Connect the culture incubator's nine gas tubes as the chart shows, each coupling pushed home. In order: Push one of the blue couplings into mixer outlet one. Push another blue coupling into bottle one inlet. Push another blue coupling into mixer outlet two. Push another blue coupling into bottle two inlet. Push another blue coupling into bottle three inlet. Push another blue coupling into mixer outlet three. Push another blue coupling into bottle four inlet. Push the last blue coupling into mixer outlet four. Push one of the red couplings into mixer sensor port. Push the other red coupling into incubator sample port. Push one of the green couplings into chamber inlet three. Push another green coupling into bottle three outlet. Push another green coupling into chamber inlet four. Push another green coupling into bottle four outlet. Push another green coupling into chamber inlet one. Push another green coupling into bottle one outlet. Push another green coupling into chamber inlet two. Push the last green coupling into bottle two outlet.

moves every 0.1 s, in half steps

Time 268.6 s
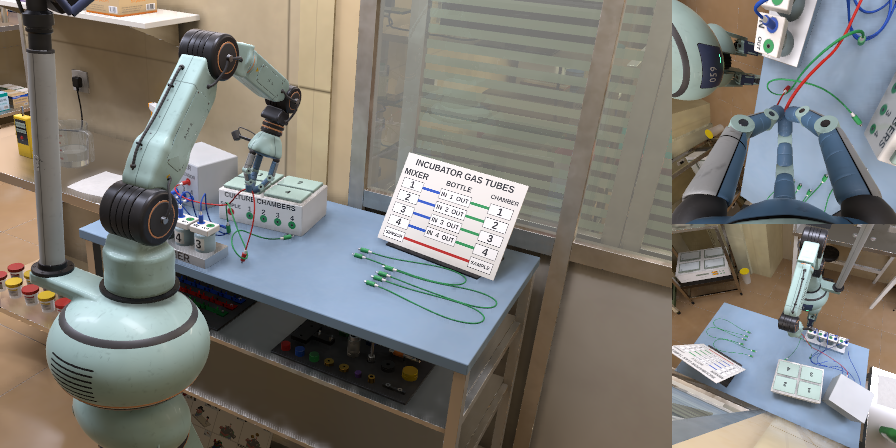C525 R456668681471591472567540563001t500492649i507506648m494505647e438572630

R460496501500516500500
R456492500500520500500
R459482500500518500500
R462474500500516500500
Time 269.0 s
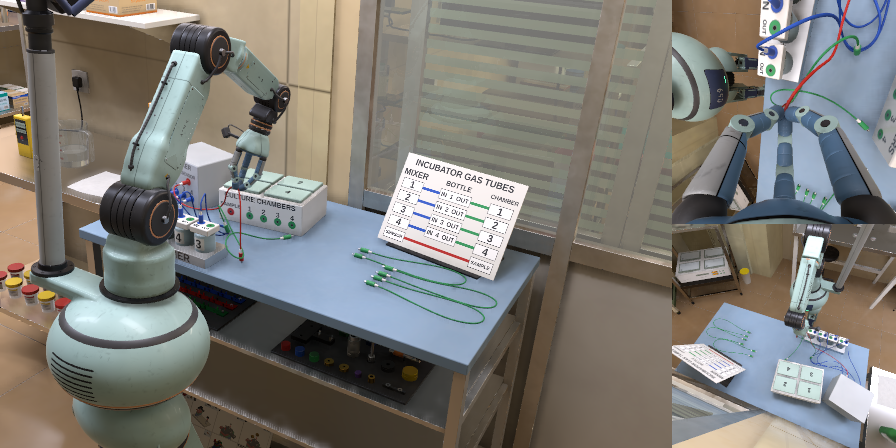C525 R447666681468592476574540554001t500492649i507506648m494505647e434569627

R470466499502514501500
R478460498502510501500
R487460500
R494462501499502502500
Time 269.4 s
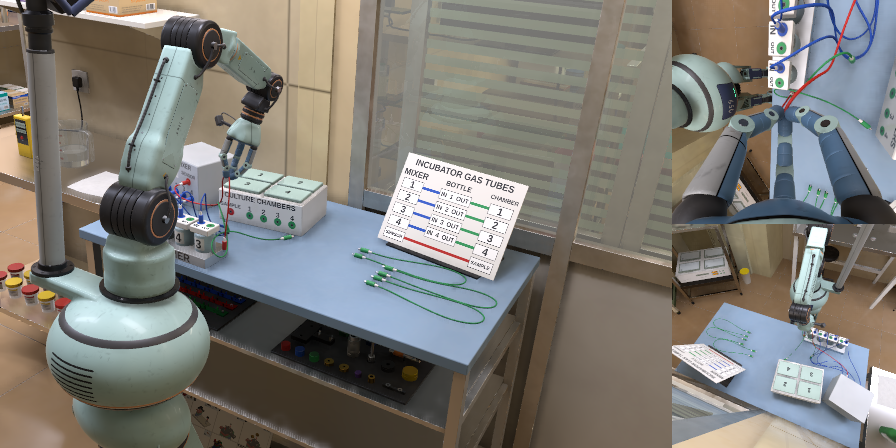C525 R442658680466592479578539548001t500492649i507506648m494505647e431565622

R499468502
R502472501
R501478498
R503484500
